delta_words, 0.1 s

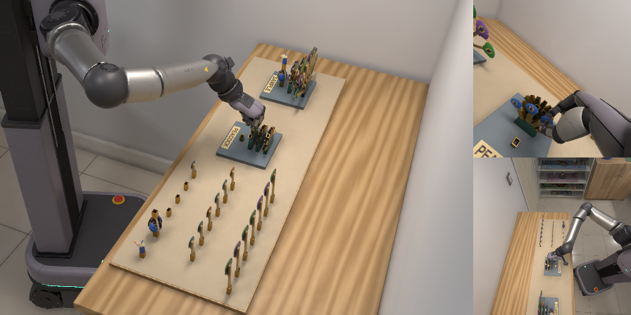R 93 910 1147, 8 97 21, 92 1 -40, 3, tips 12 27 104, 13 49 106, 6 38 53, -9 34 49. Base. Camera 1015, 4 67 74, 100 -6 0

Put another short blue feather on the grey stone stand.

R up 5 near 1 open 8t500496500i499507499m500499503r500500504 B500500500
